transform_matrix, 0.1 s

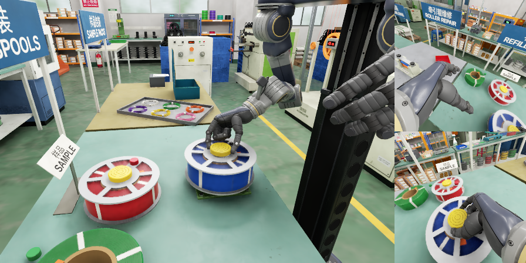R 371 -14 113, 51 51 -69, 71 -70 0, 36, tips 15 11 124, 15 79 125, 6 45 63, -10 42 56, -22 42 51. L 390 307 352, 39 -61 -69, -86 -50 -4, 96, tips 15 12 123, 21 -106 124, 4 -106 125, -13 -107 122, -28 -104 102. Base. Camera 658 481 428, -36 -83 -43, -92 40 0
right matrix: 0.484 0.713 0.507 0.371 0.494 -0.702 0.514 -0.014 0.722 0.002 -0.692 0.113; gripper: 0.036; thumb: 0.015 0.011 0.124; index: 0.015 0.079 0.125; middle: 0.006 0.045 0.063; ring: -0.010 0.042 0.056; little: -0.022 0.042 0.051
left matrix: 0.321 -0.862 0.392 0.390 -0.612 -0.504 -0.610 0.307 0.723 -0.044 -0.689 0.352; gripper: 0.096; thumb: 0.015 0.012 0.123; index: 0.021 -0.106 0.124; middle: 0.004 -0.106 0.125; ring: -0.013 -0.107 0.122; little: -0.028 -0.104 0.102
base: 0.000 0.000 0.000

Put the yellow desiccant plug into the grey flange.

right matrix: 0.485 0.712 0.508 0.371 0.494 -0.702 0.513 -0.014 0.722 0.002 -0.692 0.112; gripper: 0.021; thumb: 0.017 0.034 0.121; index: 0.017 0.057 0.121; middle: 0.006 0.045 0.062; ring: -0.010 0.042 0.057; little: -0.022 0.042 0.050
left matrix: 0.320 -0.862 0.392 0.390 -0.612 -0.504 -0.609 0.307 0.723 -0.045 -0.689 0.352
